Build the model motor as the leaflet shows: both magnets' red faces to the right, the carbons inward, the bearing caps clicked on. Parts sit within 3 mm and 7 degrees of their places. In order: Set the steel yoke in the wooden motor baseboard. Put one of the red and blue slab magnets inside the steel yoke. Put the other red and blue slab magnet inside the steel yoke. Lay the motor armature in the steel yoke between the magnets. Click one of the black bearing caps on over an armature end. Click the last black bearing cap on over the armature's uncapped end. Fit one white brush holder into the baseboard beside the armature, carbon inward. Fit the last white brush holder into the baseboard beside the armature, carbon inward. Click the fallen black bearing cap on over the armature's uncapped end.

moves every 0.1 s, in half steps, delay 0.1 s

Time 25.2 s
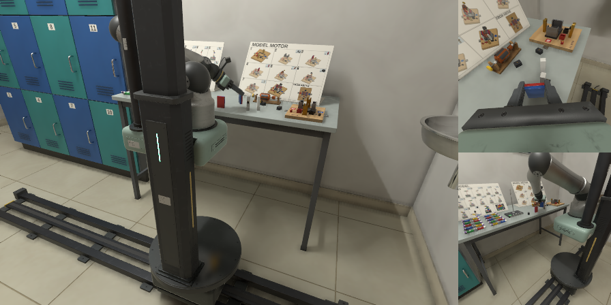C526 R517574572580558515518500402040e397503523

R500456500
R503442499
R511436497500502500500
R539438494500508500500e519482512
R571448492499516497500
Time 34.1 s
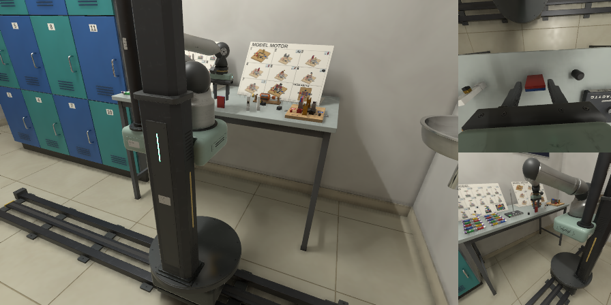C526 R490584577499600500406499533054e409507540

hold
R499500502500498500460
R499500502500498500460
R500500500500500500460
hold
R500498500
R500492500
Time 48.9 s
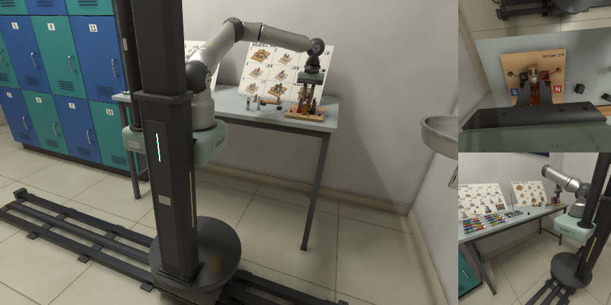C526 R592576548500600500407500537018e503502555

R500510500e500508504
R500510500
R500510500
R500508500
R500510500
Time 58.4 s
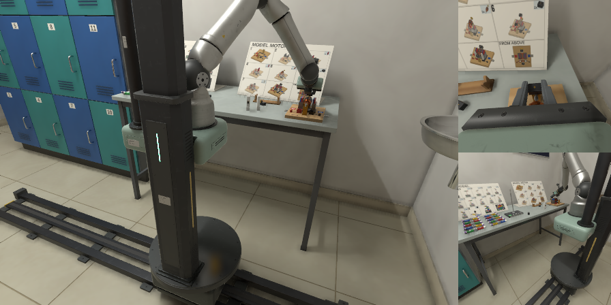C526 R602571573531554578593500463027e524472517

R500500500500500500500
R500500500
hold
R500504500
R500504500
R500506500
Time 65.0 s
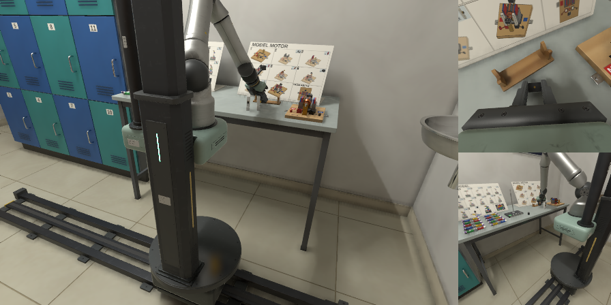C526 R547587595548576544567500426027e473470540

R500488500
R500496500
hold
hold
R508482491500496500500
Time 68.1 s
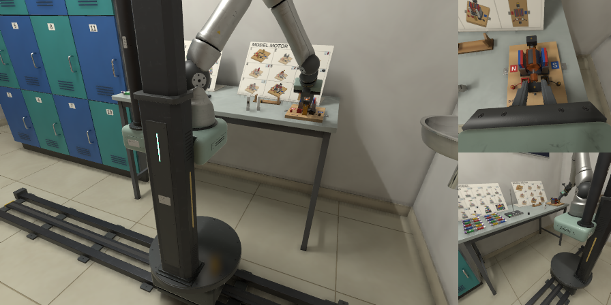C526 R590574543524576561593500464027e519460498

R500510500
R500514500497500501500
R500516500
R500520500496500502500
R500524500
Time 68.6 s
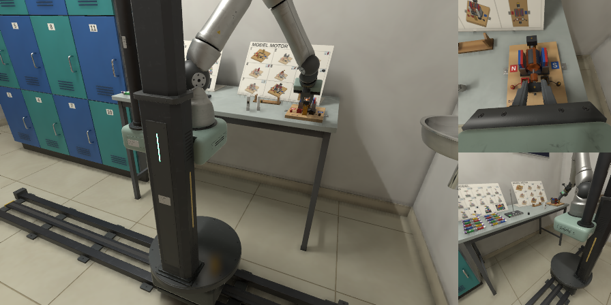C526 R590574543524576561593500464027e519460498

hold
R500522500
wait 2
R500514500
R500506500499502502500
R500504500
R500502500500500500510
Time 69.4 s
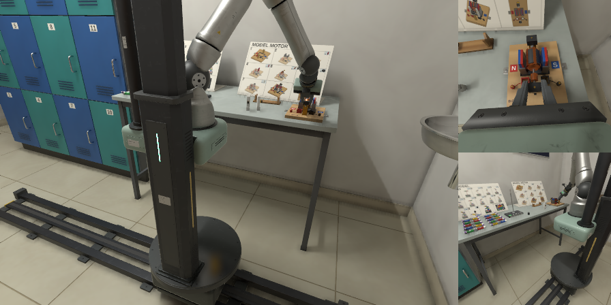C526 R590575543524576561593500463027e519460498

R500500500500500500508
hold
hold
hold
hold
R492482505500498500500
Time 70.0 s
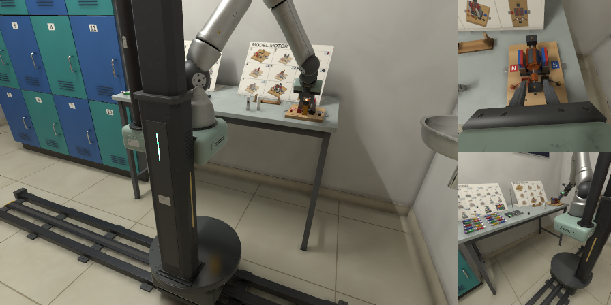C526 R590574543524576561593500464035e519460498

R480464509503494499492
R453466523507486497500
R420478538510478499500
R409488545511476497500
R407494544511474497500
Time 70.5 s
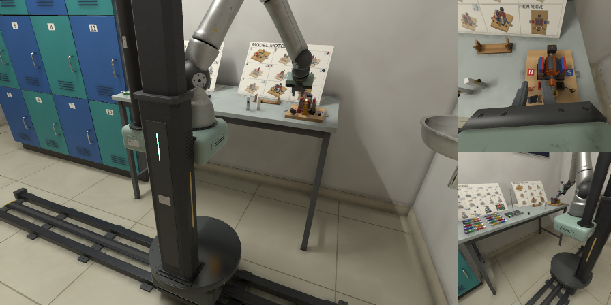C526 R578568549517572567597500475027e513456496

R406500546513472498500
R406504546513472498500
R407506544512474500500
R408506542512474500500
R419510537512478500500
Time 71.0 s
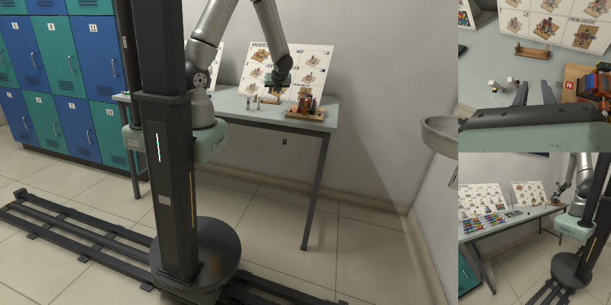C526 R552568562500564577600500500027e508454497

R432512531511482502500
R450514523506486501500
R470514514504490500500
R485508505
hold
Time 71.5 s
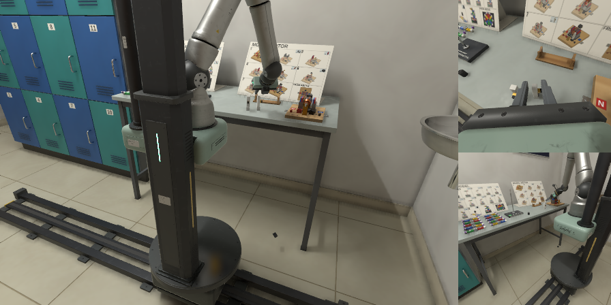C526 R537572568489558581599500514027e510456501

hold
hold
hold
hold
hold
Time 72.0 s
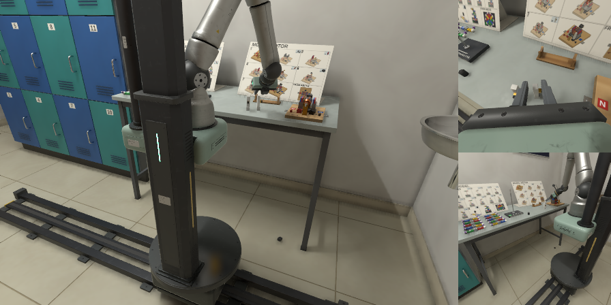C526 R537571568489558581599500514027e510456501

hold
hold
R499514506
R500528512500502500500
R500530512
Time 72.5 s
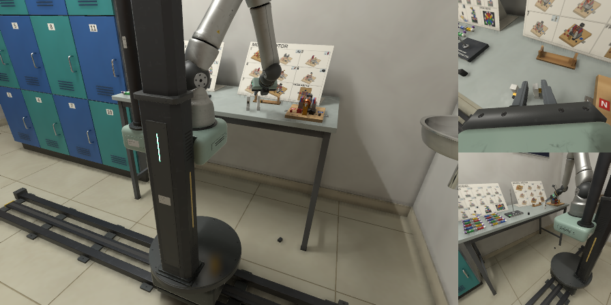C526 R537574569489558581599500514027e511457502

R498524508500502500500
R499516506
R501508503
hold
hold
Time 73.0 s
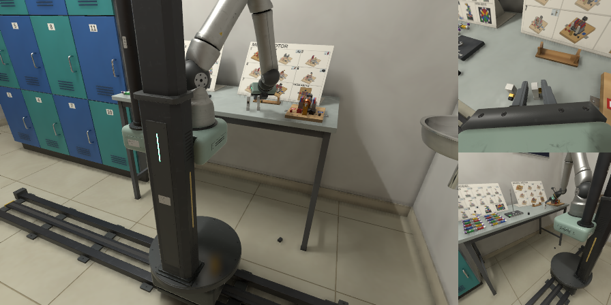C526 R537578571490558581599500513027e514460506

R500500500500500500473
hold
hold
hold
R500496500
R500490500
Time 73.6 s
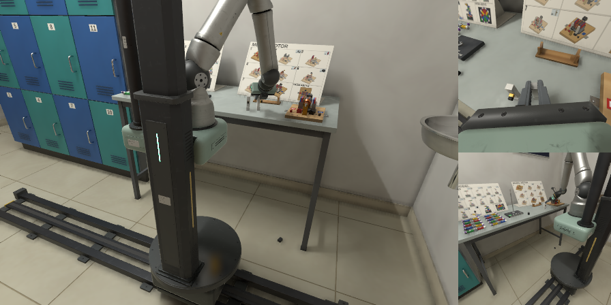C526 R537578571490558581599500513012e514460506

R500482500
R500472500
R501470498
R501474498
R500482500
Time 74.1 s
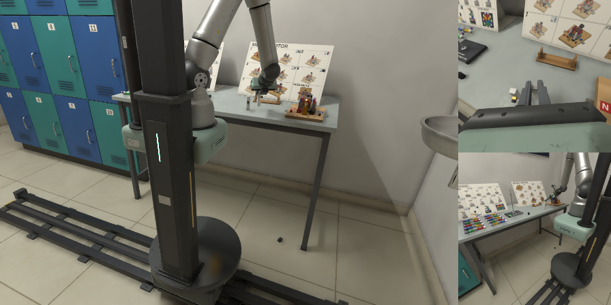C526 R537572571490558581599500513012e510457503

hold
hold
hold
R521490492500506500500
R545482483500514500500
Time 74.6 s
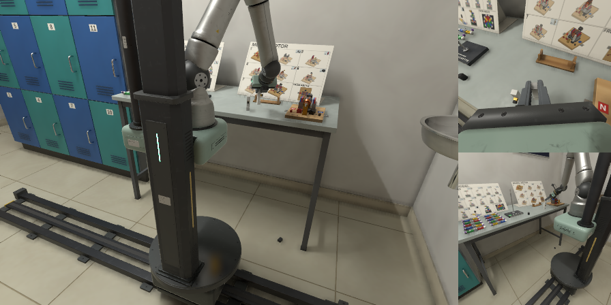C526 R537570571490558581599500512012e508455501

R571482476500520500500
R589486470500526500500
R600490463500530500500
R603492462500530500500
R603496462500530500500
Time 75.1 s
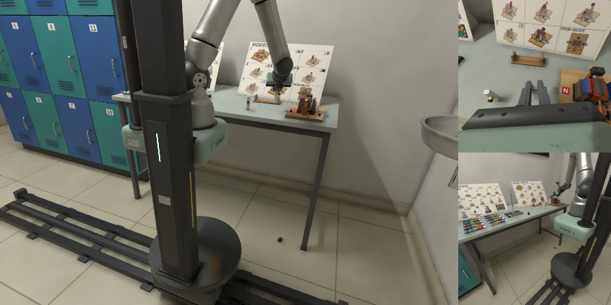C526 R560566562509558581599500489012e510455498

R600500463500530500500
R589502466501526498500
R574506471499522497500
R549514481498516499500
R524520491500508500500
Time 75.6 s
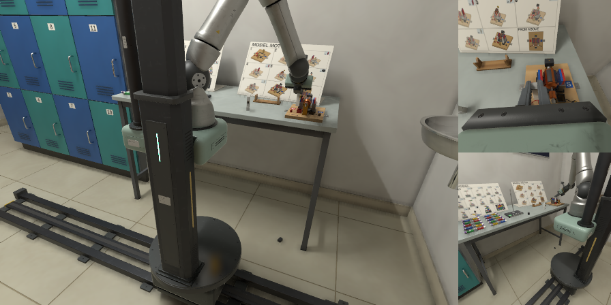C526 R584567553528558576594500466012e517458497

R509514496
R503504499
hold
hold
R500502500
R500504500
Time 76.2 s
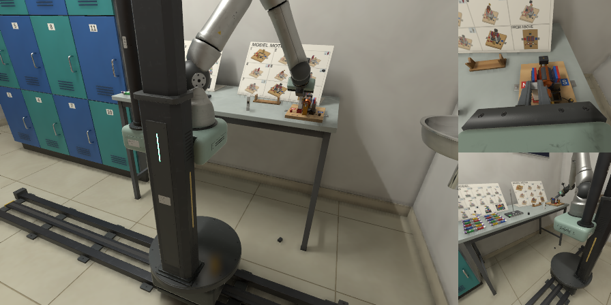C526 R586569553529558576593500464012e519460498

R500506500
R500510500
R500512500
R500512500
R500510500
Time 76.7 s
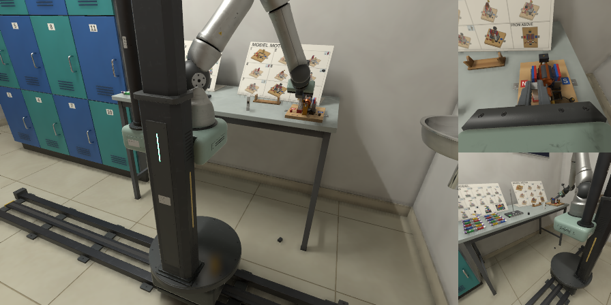C526 R586572553529558576593500464012e521461499

R500510500
R500510500
R500508500
R500504500
R500502500
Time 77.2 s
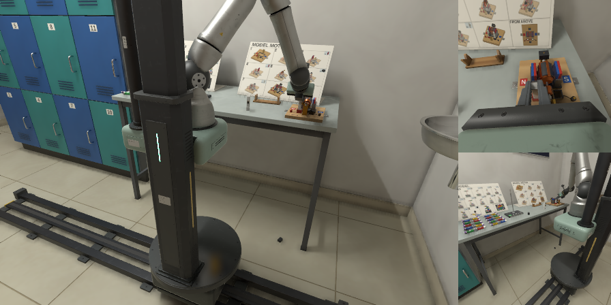C526 R586574553529558576593500464012e522463500

hold
hold
R500502500500500500510
R500502500500500500509
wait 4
R500478500
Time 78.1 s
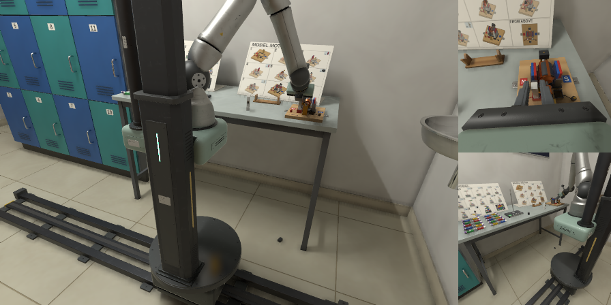C526 R586574553529558576593500464021e523463500

R494458501
R475458506496498502500
R452470513493496503508
R425484519491492504500
R406496522489490503500
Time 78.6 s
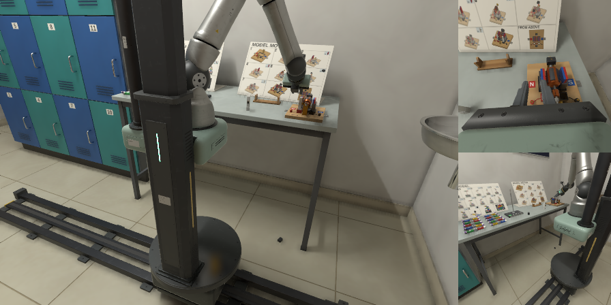C526 R578566554527561575594500466029e514457497

R400502525488490504500
R400506525488490504500
R400508525488488504500
R400510525488488504500
R401510524489490503500
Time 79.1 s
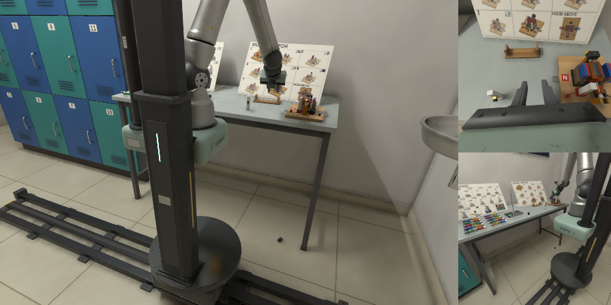C526 R551567562517570570597500476029e500450496

R404510523489490503500
R415512520489490503500
R428514517489492503500
R447516514492494502500
R467516508
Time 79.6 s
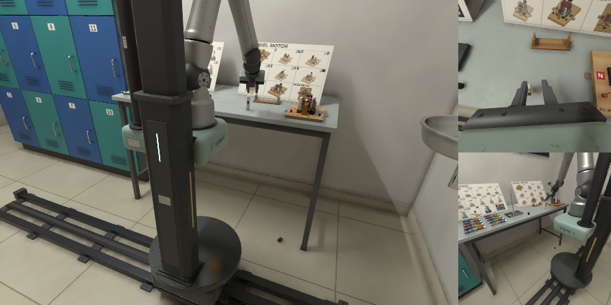C526 R527570567510577563599500484029e490448496

R483510504
R494502501500498500500
hold
hold
R502514504
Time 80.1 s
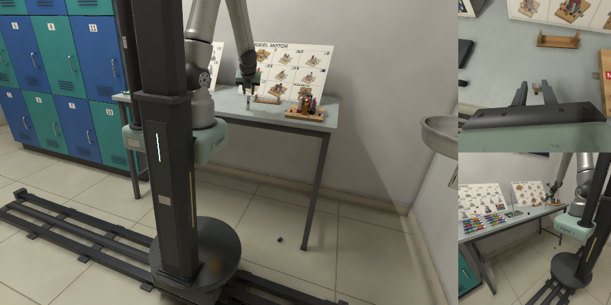C526 R524572568509578562599500486029e490448497

R505528508
R504530509
R501524506e521512523
R501516503
hold
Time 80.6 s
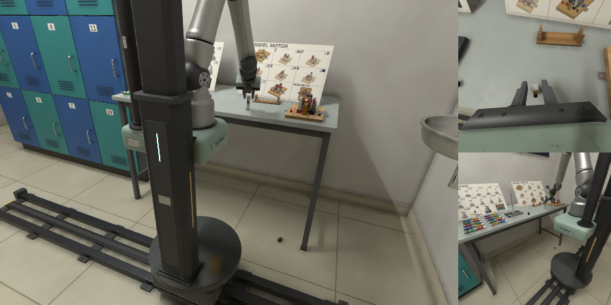C526 R525578570509578562599500486029e494451503

R499502502
R500500500502500501471
R500500500
R500500500500500500500
hold
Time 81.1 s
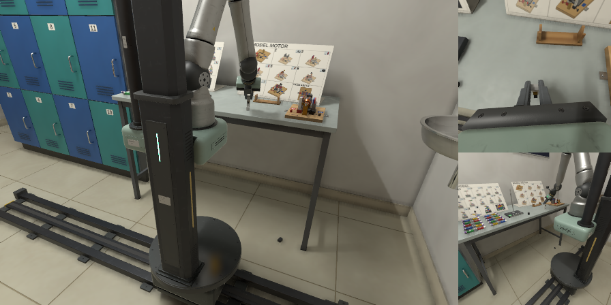C526 R525579570509577563599500486015e495451504

hold
R500494500
R500486500
R501476498
R500468500
R500470500
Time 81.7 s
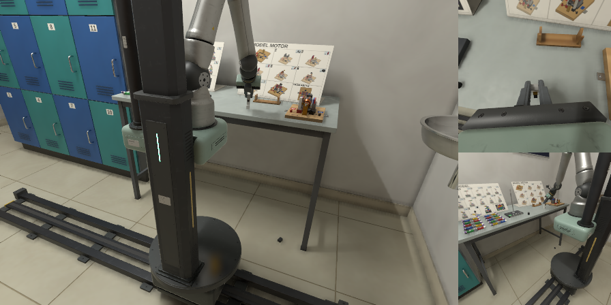C526 R525576570509577563599500486015e494450501

R500478500
R502488501
R500496500
hold
hold
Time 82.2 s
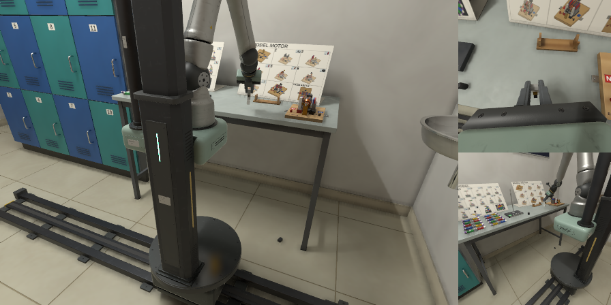C526 R525571570509577563599500486015e491448497

R519492495500512500500
R541482490500526500500
R559474485500538500500
R573470481498546499500
R578466480498552499500
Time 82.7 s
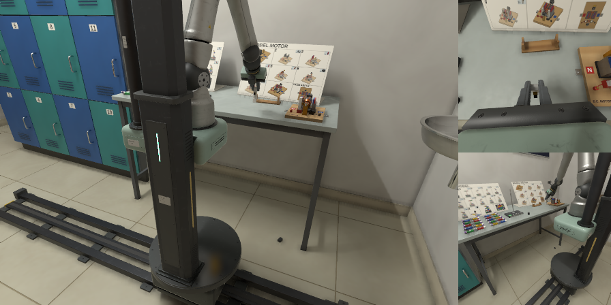C526 R535567567522577559593500464015e489447494

R579466478501552498500
R569470479501544498500
R558474482498538499500
R553476483498536499500
R554476484500536500500
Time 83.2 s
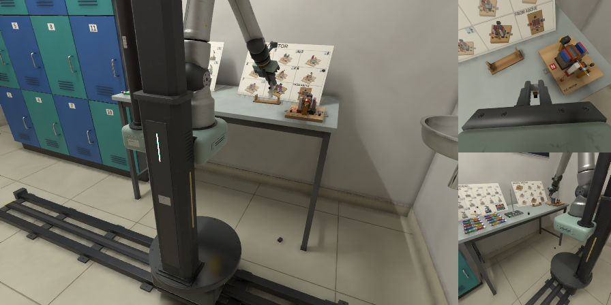C526 R554559562545577544570500429015e483446494

R555476482500536500500
R558476482498538499500
R566472480499544497500
R574470475499550497500
R578472473499552497500
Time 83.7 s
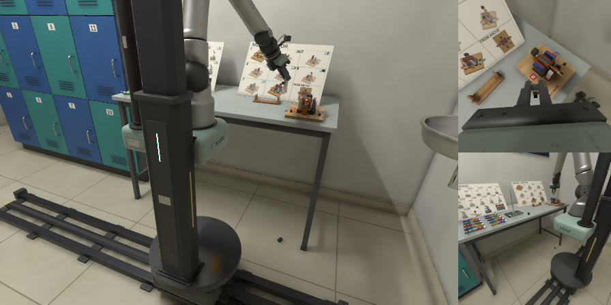C526 R570551556558578524538500408015e476448505

R576476472501554498500
R576482472500554500500
R574490471498552499500
R574506471498552499500
R568526474500550500500
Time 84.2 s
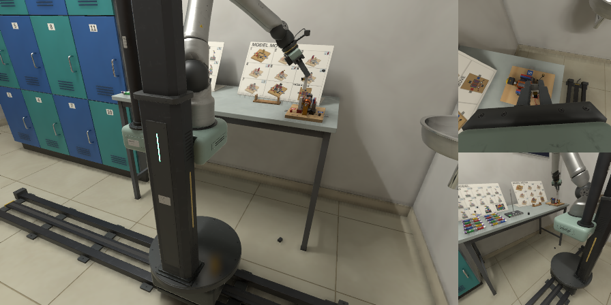C526 R591547548563577492488500401015e477458525

R551554482500538500500
R531574488498522499500
R513574494500510500500e520550543
R504564498e513536529
R498548499e510522518
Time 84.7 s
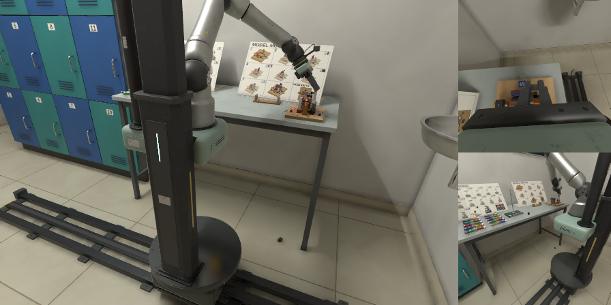C526 R601563545559577476463499407015e488474542

R498536499e507514511
R500520500e503508507
Re501502503
hold
hold
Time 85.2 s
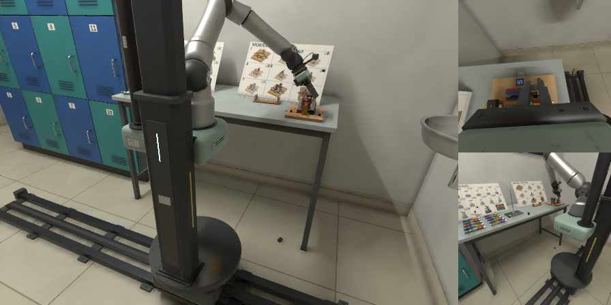C526 R601570544559577476463499407015e489478545

hold
R497502501
R497506501498500499500
R500510500
R500510500
R500510500
R500512500
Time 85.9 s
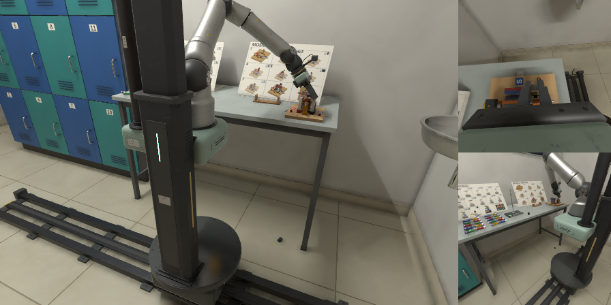C526 R601571545559577476463499407015e489480547

R500512500
R500512500
R500510500
R500506500
hold
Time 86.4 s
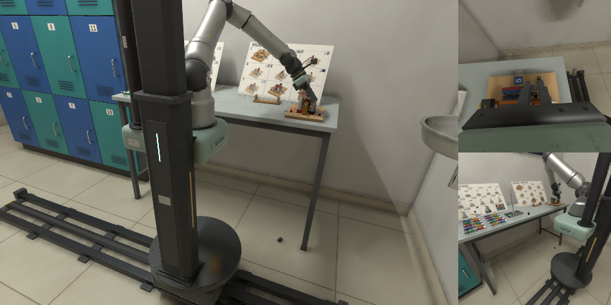C526 R601574545559577476463499407015e490481548

R500502500
hold
hold
R500502500500500500510
R500502500500498500508
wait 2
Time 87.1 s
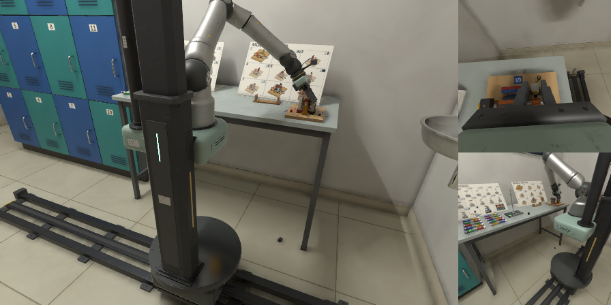C526 R601575545559577476464499407025e490481548

hold
hold
hold
hold
R500478500
R498456499
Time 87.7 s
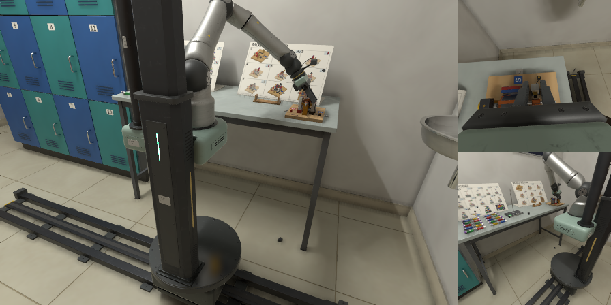C526 R601575545559577476464499407023e490481547

R494434501
R490420505500502500540
R482412506500502500540
R475416510500500500527
R472426511e461472476
